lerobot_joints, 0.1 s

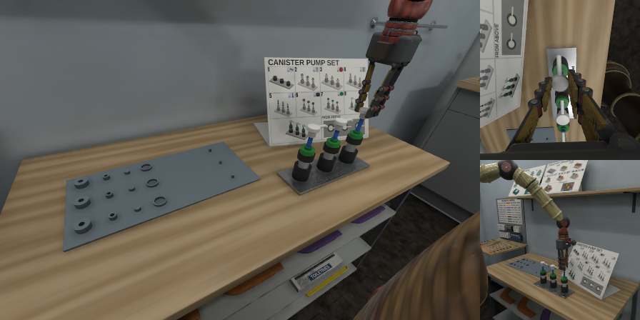R joints 31 36 32 73 0 38 -132, 591 -334 189, 0 0 -100, -98 -18 0, 29. Torso joints 409. Base. Camera 156 201 397, 76 -29 -57, -32 -95 6
{"j1.pos": 30.9, "j2.pos": 35.8, "j3.pos": 32.3, "j4.pos": 73.1, "j5.pos": 0.2, "j6.pos": 38.3, "j7.pos": -131.7, "grip.pos": 22, "t1.pos": 408.8, "forward.pos": 0.0, "left.pos": 0.0, "turn_left.pos": 0.0}

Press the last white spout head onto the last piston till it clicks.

{"j1.pos": 30.9, "j2.pos": 35.8, "j3.pos": 32.4, "j4.pos": 73.1, "j5.pos": 0.2, "j6.pos": 38.2, "j7.pos": -131.7, "grip.pos": 15, "t1.pos": 408.8, "forward.pos": 0.0, "left.pos": 0.0, "turn_left.pos": 0.0}
